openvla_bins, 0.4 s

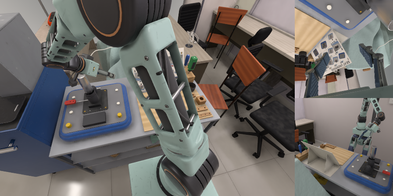R -229 -130 661, 22 1 98, -94 -28 21, 89. Base. Camera 771, 0 -62 -78

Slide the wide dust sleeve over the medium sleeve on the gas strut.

195 128 163 127 146 150 164 128 128 128
